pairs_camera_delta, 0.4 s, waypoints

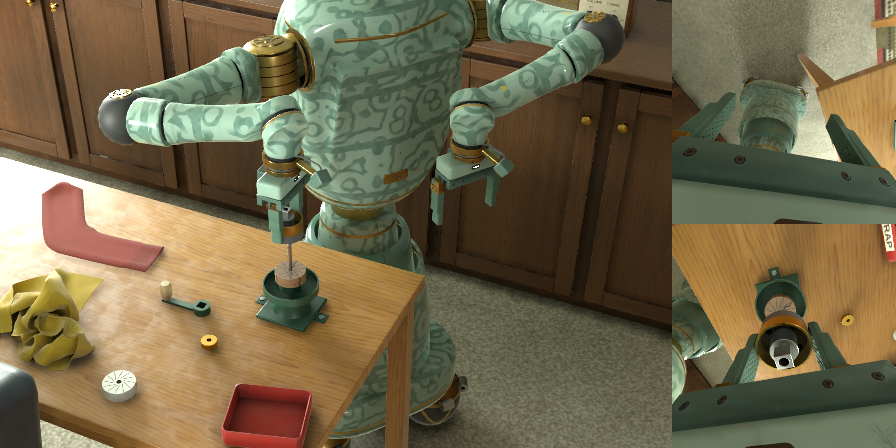R -86 4 1817, 2 81 58, -44 53 -72, 57. L 242 -30 1960, 1 80 59, -87 29 -39, 110. Camera 1268, -1 -81 -59

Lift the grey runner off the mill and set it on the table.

R: position x=-10 y=+57 z=-45 rotation rx=-0.1 ry=+0.1 rz=+0.0 grip=-13 | L: position x=+0 y=-1 z=-1 rotation rx=-0.5 ry=-0.3 rz=-0.3
